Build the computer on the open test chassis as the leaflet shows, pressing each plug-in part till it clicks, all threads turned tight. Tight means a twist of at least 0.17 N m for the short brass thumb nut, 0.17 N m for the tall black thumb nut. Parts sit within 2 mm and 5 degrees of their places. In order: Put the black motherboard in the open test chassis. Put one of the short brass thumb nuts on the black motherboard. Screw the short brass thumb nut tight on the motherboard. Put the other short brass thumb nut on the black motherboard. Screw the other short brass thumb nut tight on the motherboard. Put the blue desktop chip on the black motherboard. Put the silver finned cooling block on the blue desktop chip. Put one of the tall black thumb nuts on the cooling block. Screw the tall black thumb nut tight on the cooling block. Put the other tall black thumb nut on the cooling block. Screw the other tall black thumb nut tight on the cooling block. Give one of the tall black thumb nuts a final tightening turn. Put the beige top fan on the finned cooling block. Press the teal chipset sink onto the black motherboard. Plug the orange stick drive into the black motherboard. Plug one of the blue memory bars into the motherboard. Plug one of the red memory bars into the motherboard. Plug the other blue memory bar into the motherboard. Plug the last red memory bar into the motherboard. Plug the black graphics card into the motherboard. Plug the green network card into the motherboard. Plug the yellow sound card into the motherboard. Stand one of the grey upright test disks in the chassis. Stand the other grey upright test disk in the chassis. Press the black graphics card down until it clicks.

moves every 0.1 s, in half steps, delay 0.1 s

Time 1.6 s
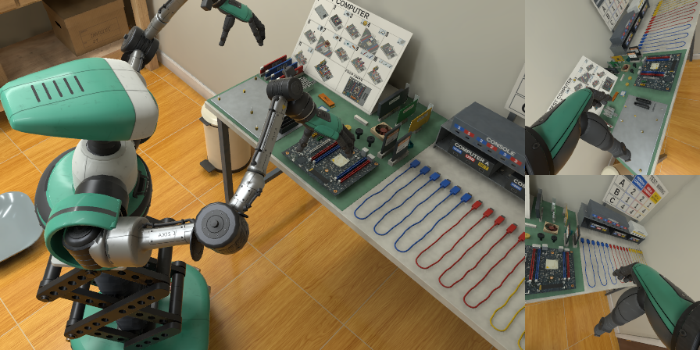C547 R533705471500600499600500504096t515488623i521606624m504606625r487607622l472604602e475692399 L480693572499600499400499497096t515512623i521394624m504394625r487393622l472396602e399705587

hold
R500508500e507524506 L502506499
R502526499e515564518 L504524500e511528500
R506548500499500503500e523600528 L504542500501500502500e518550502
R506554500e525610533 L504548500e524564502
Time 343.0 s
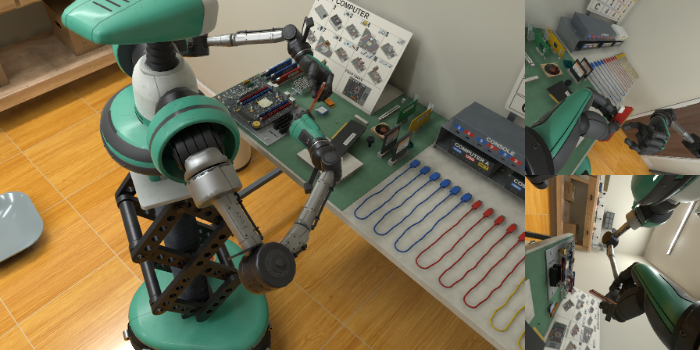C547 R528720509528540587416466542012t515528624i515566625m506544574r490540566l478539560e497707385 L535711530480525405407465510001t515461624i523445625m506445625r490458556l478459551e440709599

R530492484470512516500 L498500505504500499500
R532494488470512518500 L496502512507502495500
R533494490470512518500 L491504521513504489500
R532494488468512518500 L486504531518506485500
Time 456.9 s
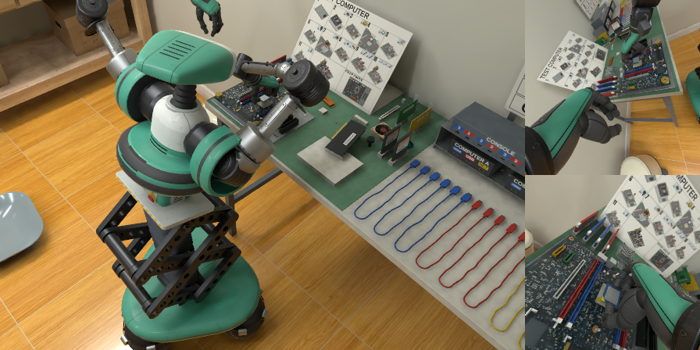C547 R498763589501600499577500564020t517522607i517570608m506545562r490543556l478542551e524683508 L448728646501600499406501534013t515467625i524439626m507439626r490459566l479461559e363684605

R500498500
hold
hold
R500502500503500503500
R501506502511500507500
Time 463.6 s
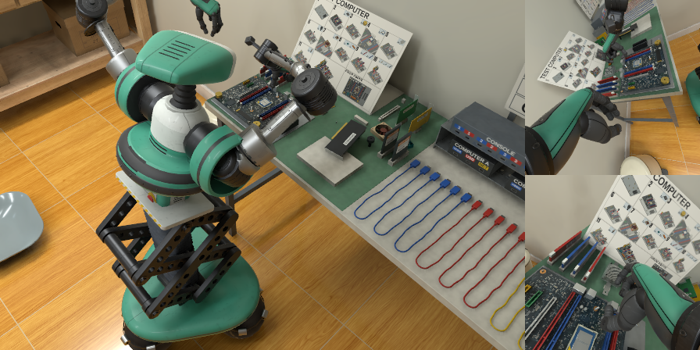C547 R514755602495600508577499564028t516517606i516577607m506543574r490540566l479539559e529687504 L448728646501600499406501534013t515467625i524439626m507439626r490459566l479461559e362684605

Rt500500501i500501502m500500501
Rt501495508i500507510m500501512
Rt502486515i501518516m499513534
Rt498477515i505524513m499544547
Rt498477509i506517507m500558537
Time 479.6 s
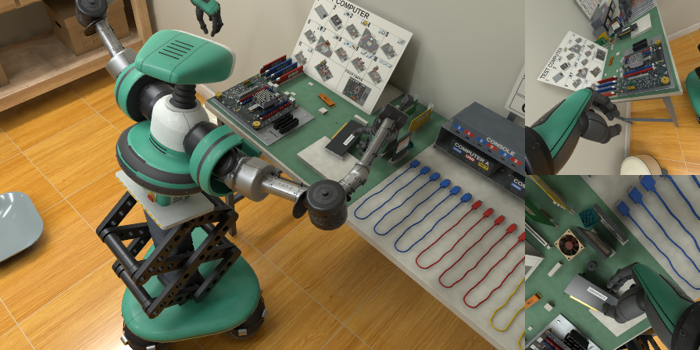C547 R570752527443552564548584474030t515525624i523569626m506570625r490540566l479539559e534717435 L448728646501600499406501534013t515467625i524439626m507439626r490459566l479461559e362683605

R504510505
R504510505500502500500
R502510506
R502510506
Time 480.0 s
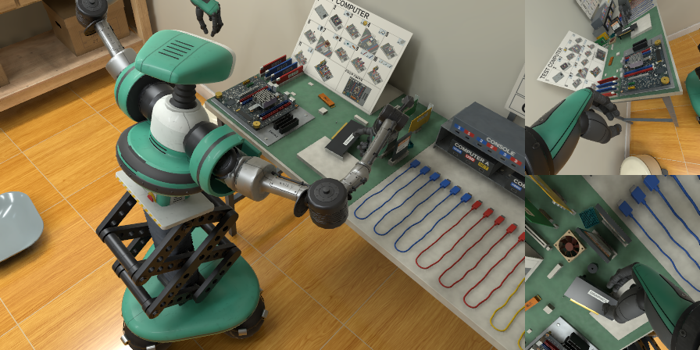C547 R571755528444552564548584474030t515525624i523569626m506570625r490540566l479539559e534717435 L448728646501600499406501534013t515467625i524439626m507439626r490459566l479461559e362683605

R504510505
R504508505
R502508506
R502510506
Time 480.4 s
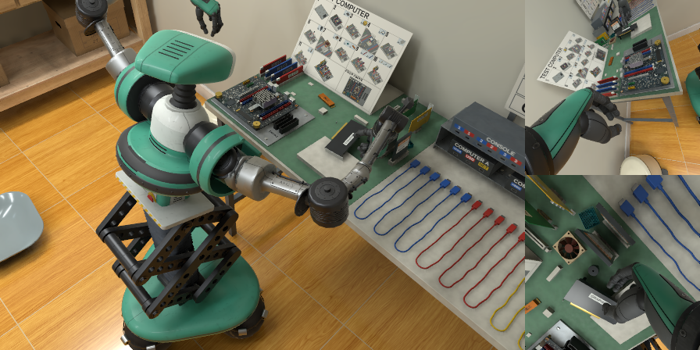C547 R572757530444552564548584474030t515525624i523569626m506570625r490540566l479539559e535717436 L448728646501600499406501534013t515467625i524439626m507439626r490459566l479461559e362683605

R504510505
R504510505
R502508506
R502508506
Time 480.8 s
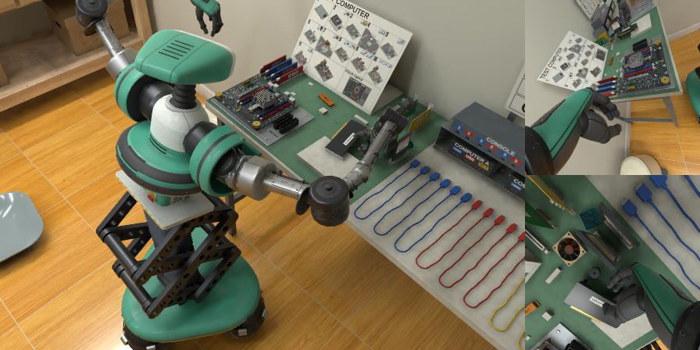C547 R572759531444552564548584474030t515525624i523569626m506570625r490540566l479539559e536717437 L448728646501600499406501534013t515467625i524439626m507439626r490459566l479461559e362683605

R501508508
R497506510
R493506509
R493504509
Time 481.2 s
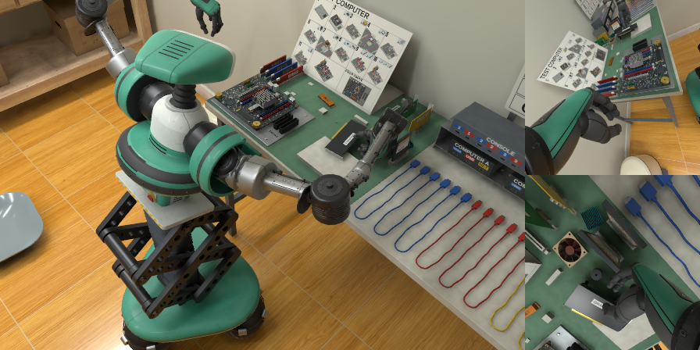C547 R572761533444552564548584474030t515525624i523569626m506570625r490540566l479539559e536716438 L448728646501600499406501534013t515467625i524439626m507439626r490459566l479461559e362683605

R493504509
R493500509
R492500507
R492498507
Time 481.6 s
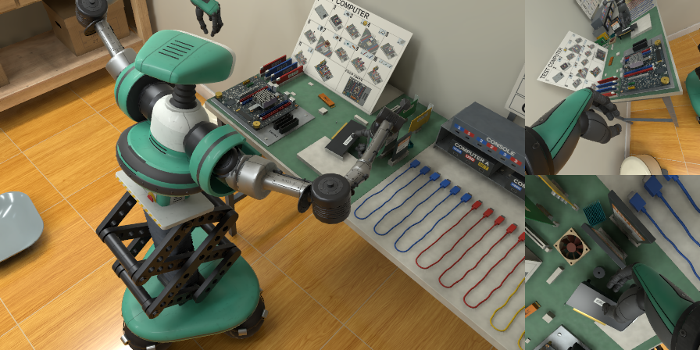C547 R571761534444552564548584474030t515525624i523569626m506570625r490540566l479539559e536716439 L448728646501600499406501534013t515467625i524439626m507439626r490459566l479461559e362683605

R490498508
R490498508
R490500508
R492500507
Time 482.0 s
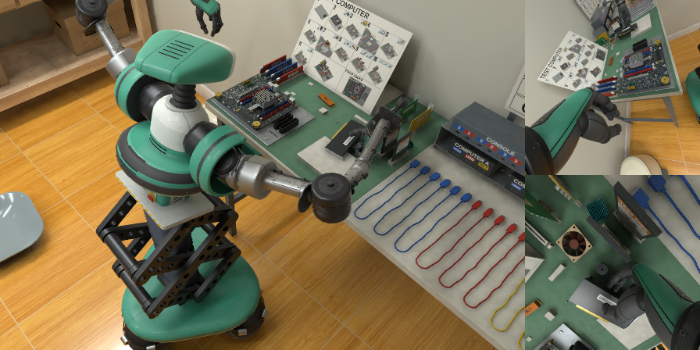C547 R569761536444552564548584474030t515525624i523569626m506570625r490540566l479539559e537716439 L448728646501600499406501534013t515467625i524439626m507439626r490459566l479461559e362683605

R492498507e496492501
R492498507
R493498505
hold
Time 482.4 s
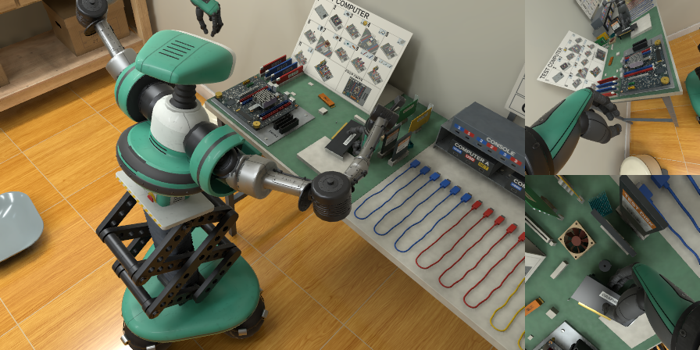C547 R567761537444552564548584474030t515525624i523570626m506570625r490540566l479539559e537715440 L448728646501600499406501534013t515467625i524439626m507439626r490459566l479461559e362684605

hold
Rt500501500i500498500m500499500
Rt500505500i500494500m500495500
hold
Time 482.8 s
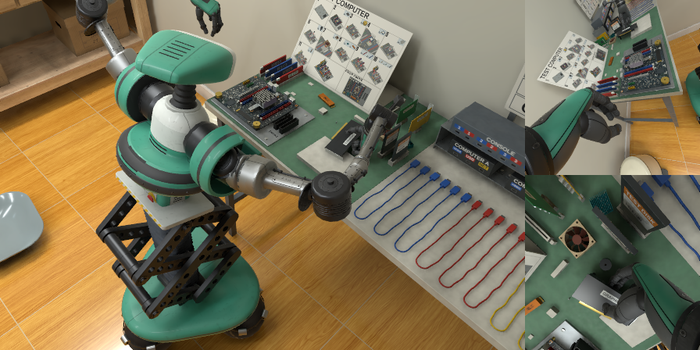C547 R567761538444552564548584474027t515526624i523568626m506568625r490540566l479539559e537715440 L448728646501600499406501534013t515467625i524439626m507439626r490459566l479461559e362683605

Rt500504500i500493499m500495500
Rt500504500i500499499m500495500
Rm500495500
Rt500503500m500495500
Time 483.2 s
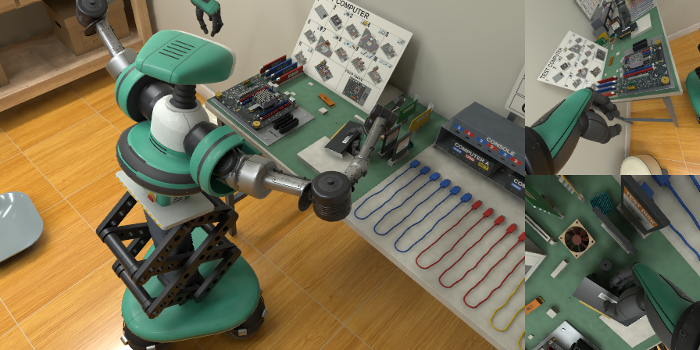C547 R567761537444552564548584474018t515531624i524564625m506563625r490540566l479539559e537715440 L448728646501600499406501534013t515467625i524439626m507439626r490459566l479461559e362683605

Rt500504500m500500499
Rt500501500m500499499
Rt500505499i500498500m500497499r500501499l500500499
Rt501507498i500497500m500493498r500500497l501500497
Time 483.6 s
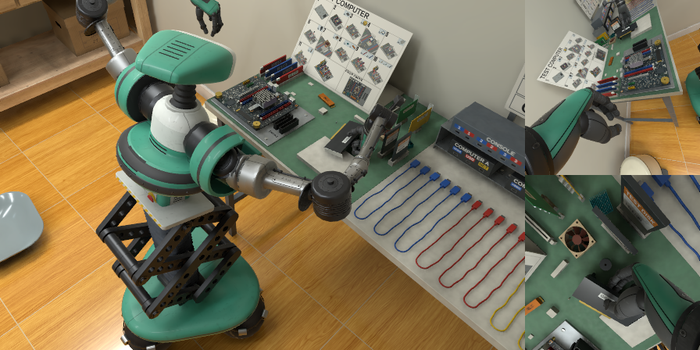C547 R567761538444552564548584474016t515532625i524565625m506562625r490540566l479539559e537715440 L448728646501600499406501534013t515467625i524439626m507439626r490459566l479461559e362683605

Rm500494498
R498498501t501508498i500497499m500493498r500500497
R498496501r500500497l501500497
Rr500500497
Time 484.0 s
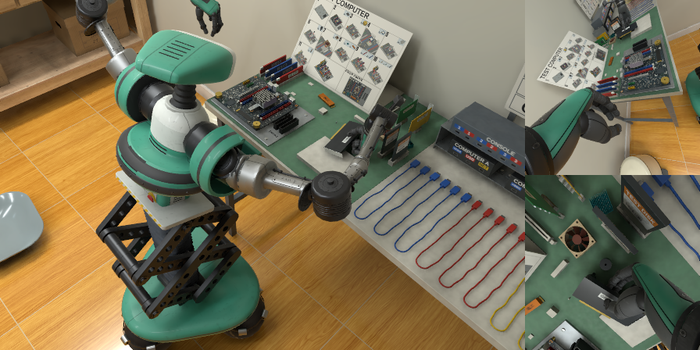C547 R567761538444552564548584474014t515533624i524562625m506560626r490540562l479539556e537715440 L448728646501600499406501534013t515467625i524439626m507439626r490459566l479461559e362684605

R500498500r500500497
Rt500509497r500500497l500500498
hold
Rt501512496i499497499m499493497r500501498l500501499
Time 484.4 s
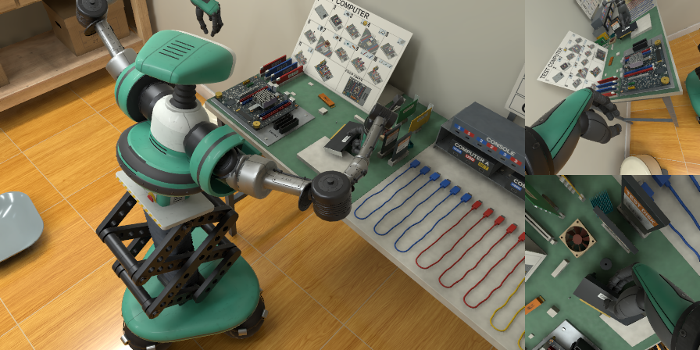C547 R567761538444552564548584474013t515533624i524562625m506560626r491540559l479539553e537715440 L448728646501600499406501534013t515467625i524439626m507439626r490459566l479461559e362684605

R500496500t502519493i499493498m499490495
R500492500t502523491i498490497m499487494l500501499
R500484500r499501499l500501499
R499478498
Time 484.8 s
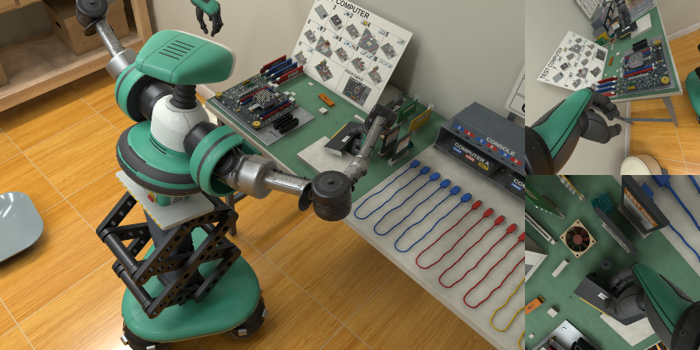C547 R567759538444552564548584474011t516534624i523561624m506559625r490541558l479540552e537715440 L448728646501600499406501534013t515467625i524439626m507439626r490459566l479461559e362684605

R496468495r499501499l500501499
R493462494t502523491r500501499
R488458492
R485462489
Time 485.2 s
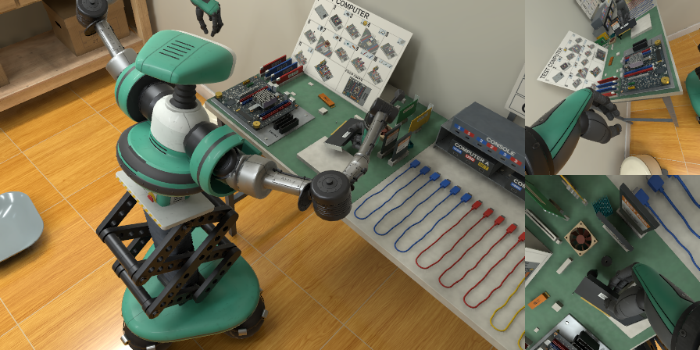C547 R566752537444552564548584473011t516534624i523561624m506559625r490542557l478541551e536714439 L448728646501600499406501534013t515467625i524439626m507439626r490459566l479461559e362683605

R489470489r500501499
R493480494
hold
hold
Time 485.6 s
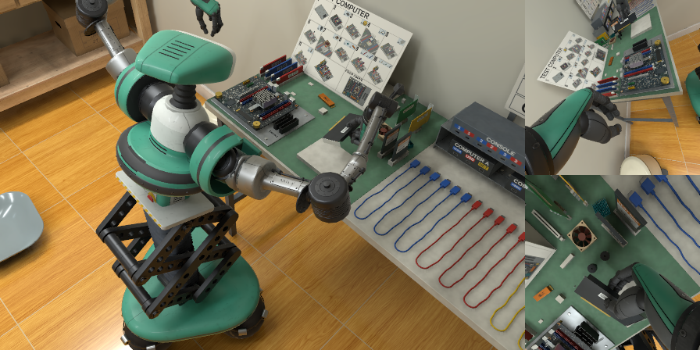C547 R564748535444552565548584473011t516534624i523561624m506559625r490543556l478541551e535714438 L448728646501600499406501534013t515467625i524439626m507439626r490459566l479461559e362683605

R500498500
R500488500
R499476498500498500500
R499464496500490496500
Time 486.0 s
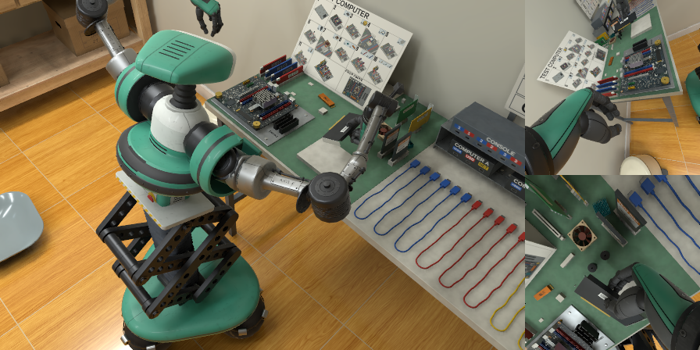C547 R564747535444552564548584474011t516534624i523561624m506559625r490543556l478541551e535713438 L448728646501600499406501534013t515467625i524439626m507439626r490459566l479461559e362684605

R500460494500478489500
R501472491500462483500t501523491
R500490489500448477500e502484510
R501500487498440473500
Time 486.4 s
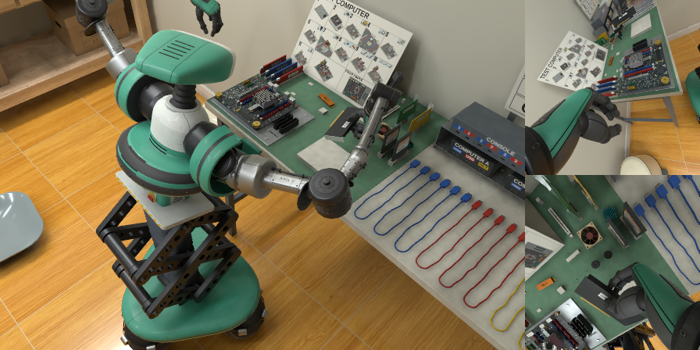C547 R564741533437557552559579484011t515534624i523561624m506559625r490543556l478541551e536711440 L448728646501600499406501534013t515467625i524439626m507439626r490459566l479461559e362684605

R501498485499438470500
R498498484499438470500
R496500484499438470500
R494500485499438470500
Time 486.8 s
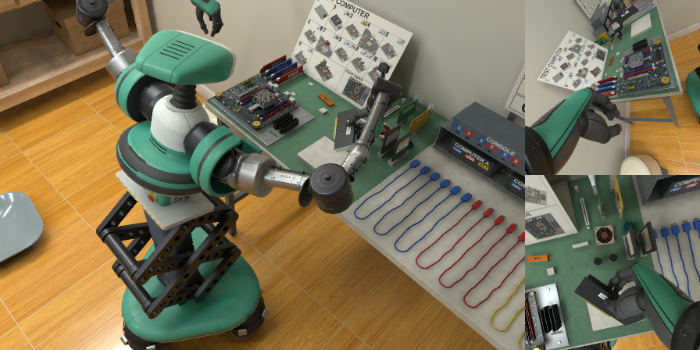C547 R564742529433571523575565514011t515534624i523561624m506559625r490543556l478541551e536710441 L448728646501600499406501534013t515467625i524439626m507439626r490459566l479461559e362684605

R494500485499438470500
R494500483500438472500e495498493
R494500483503438473500e493500488
R494498483507438474500
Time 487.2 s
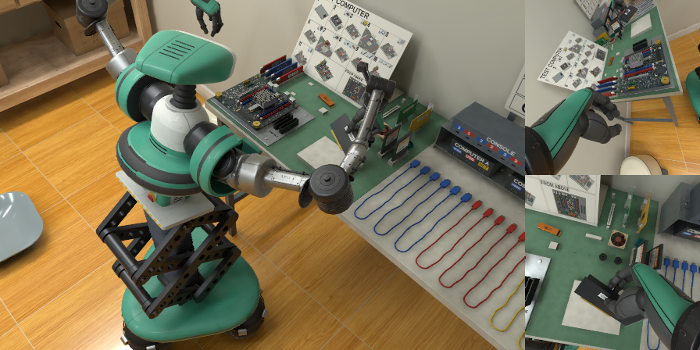C547 R563742525445584495572550548011t515534624i523561624m506559625r490543556l478541551e536710440 L448728646501600499406501534013t515467625i524439626m507439626r490459566l479461559e362684605

R494500479510436477500
R493502477514436482500
R496502478520436484500
R496500478523438487500t500523491i500492498
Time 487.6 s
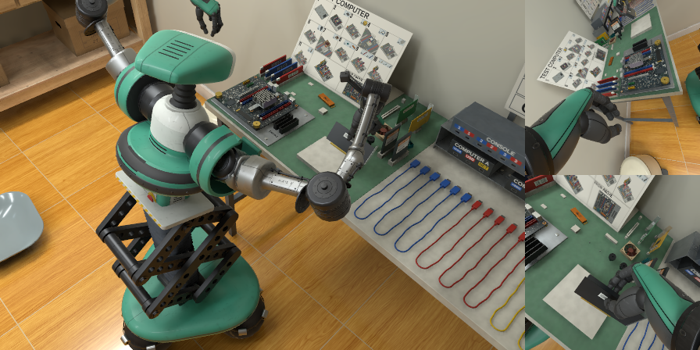C547 R563743520464592482549534580011t515534624i523561624m506559625r490543556l478541551e533714435 L448728646501600499406501534013t515467625i524439626m507439626r490459566l479461559e362683605

R495502476525438493500
R495502474528436496500
R497502475529436498500
R497502475529438498500
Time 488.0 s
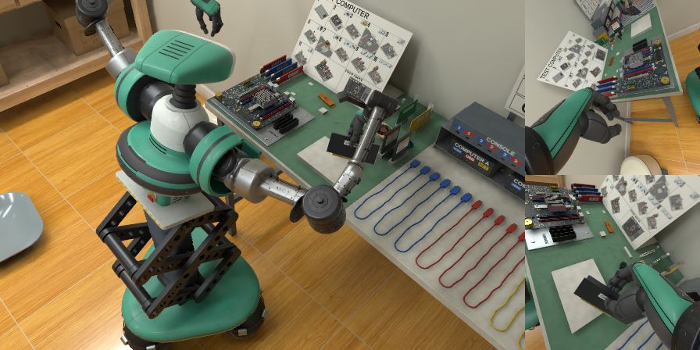C547 R562744516477596487509515598011t515534624i524561625m506560625r490543556l478541551e531719430 L448728646501600499406501534013t515467625i524439626m507439626r490459566l479461559e362683605

R497502475529438498500
R497502475529438498500
R497502475529438498500
R498504477529438498500
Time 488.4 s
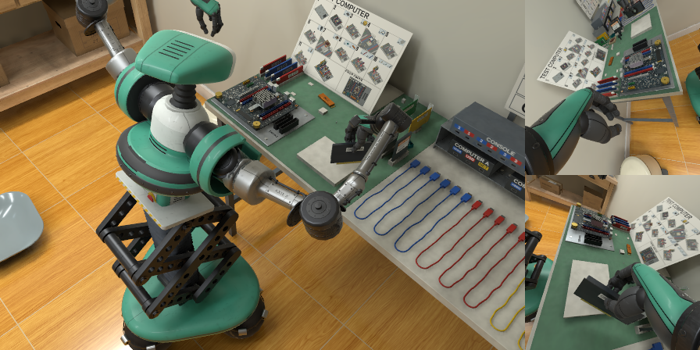C547 R562745511481598499466495594011t515534624i524561625m506560625r490543556l478541551e530721429 L448728646501600499406501534013t515467625i524439626m507439626r490459566l479461559e362683605

R500504478527442498500
R499514481521452499500
R499524485515466499500
R499528492508482499500
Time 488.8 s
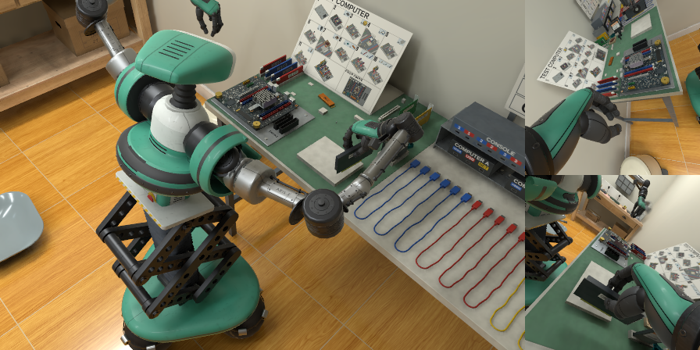C547 R562747508481598509434480573011t515534624i524561625m506560625r490543556l478541551e532721431 L448728646501600499406501534013t515467625i524439626m507439626r490459566l479461559e362683605

R499524498
R500514500
hold
hold
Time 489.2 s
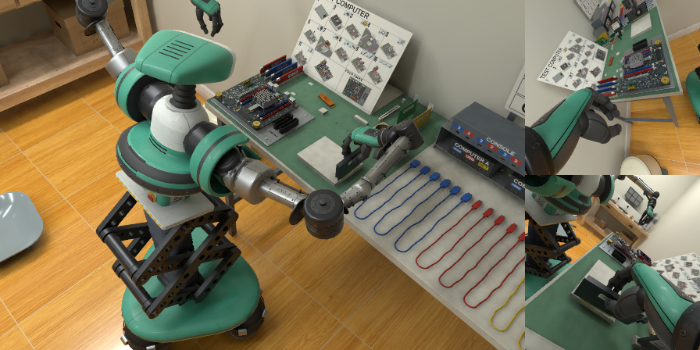C547 R562751507481597511431478569011t515534624i524561625m506560625r490543556l478541551e532722431 L448728646501600499406501534013t515467625i524439626m507439626r490459566l479461559e362683605

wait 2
R499498498
R502498495500504506500
R502498495501506508500
hold
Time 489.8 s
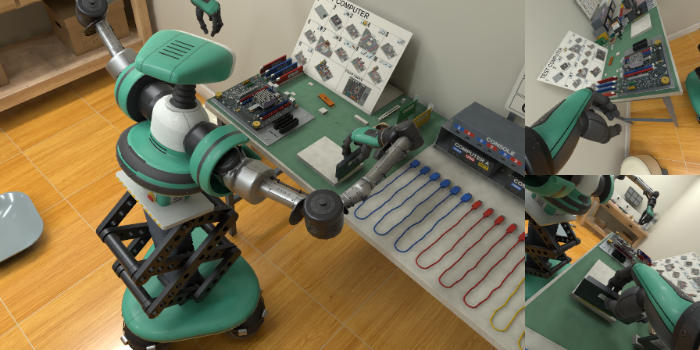C547 R562751506478597511433477570011t515534624i524561625m506560625r490543556l478541551e532722431 L448728646501600499406501534013t515467625i524439626m507439626r490459566l479461559e362683605

R499504498
R499508498
R500510500
R500510500t502523491i498492497m500488495
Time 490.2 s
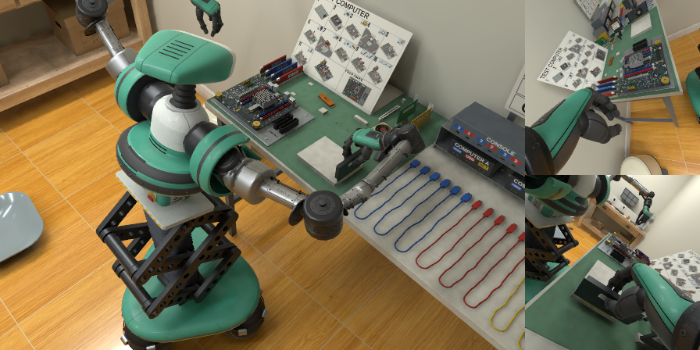C547 R562752506477597512433476571011t515534624i524561625m506560625r490543556l478541551e531722431 L448728646501600499406501534013t515467625i524439626m507439626r490459566l479461559e362683605

R500508500
R500504500500502500500
hold
hold
